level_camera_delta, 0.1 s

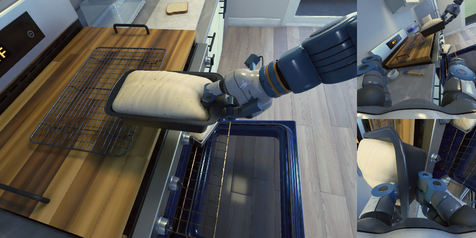R 43 332 261, -72 68 15, 66 74 -14, 4, tips 0 -20 115, 15 7 119, -16 6 119. L -166 251 -280, -9 7 99, 91 41 6, 115, tips 0 72 116, 15 -71 117, -15 -71 117. Camera 827, -10 81 58, 99 12 0

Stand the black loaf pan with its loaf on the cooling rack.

R449487501501501503496t500521486i500478485m500480486 L500500499500500500500
